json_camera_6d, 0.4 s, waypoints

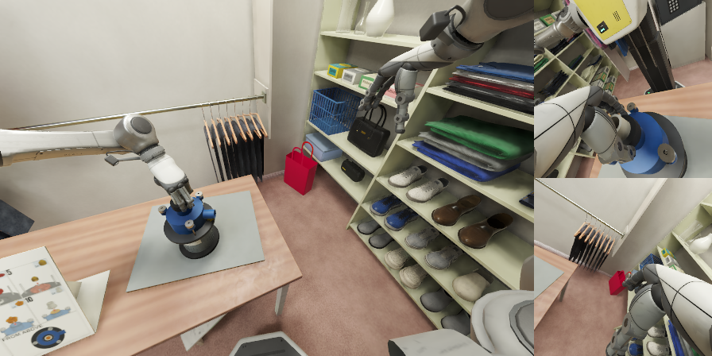R 261 -145 411, 0 74 68, -13 -67 73, 104, tips 9 -10 133, 25 112 135, 7 113 135, -11 113 131. L -280 75 569, 1 73 68, -81 -40 43, 54, tips 13 -15 134, 26 -85 136, 7 -86 135, -11 -44 71. Base. Camera 700, 0 -73 -68
{"right": {"position": [0.261, -0.145, 0.411], "rotation": [-0.991, 0.090, -0.099, -0.134, -0.672, 0.729], "gripper": 0.104, "thumb": [0.009, -0.010, 0.133], "index": [0.025, 0.112, 0.135], "middle": [0.007, 0.113, 0.135], "ring": [-0.011, 0.113, 0.131]}, "left": {"position": [-0.280, 0.075, 0.569], "rotation": [-0.587, 0.554, -0.590, -0.810, -0.395, 0.434], "gripper": 0.054, "thumb": [0.013, -0.015, 0.134], "index": [0.026, -0.085, 0.136], "middle": [0.007, -0.086, 0.135], "ring": [-0.011, -0.044, 0.071]}, "base": [0.000, 0.000, 0.000]}

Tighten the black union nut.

{"right": {"position": [0.261, -0.145, 0.411], "rotation": [-0.991, 0.089, -0.100, -0.134, -0.671, 0.729], "gripper": 0.104, "thumb": [0.009, -0.010, 0.133], "index": [0.025, 0.112, 0.135], "middle": [0.007, 0.113, 0.135], "ring": [-0.011, 0.113, 0.131]}, "left": {"position": [-0.279, 0.074, 0.570], "rotation": [-0.996, 0.056, -0.064, -0.085, -0.679, 0.729], "gripper": 0.035, "thumb": [0.017, -0.060, 0.120], "index": [0.024, -0.064, 0.131], "middle": [0.007, -0.065, 0.129], "ring": [-0.011, -0.044, 0.068]}, "base": [0.000, 0.000, 0.000]}
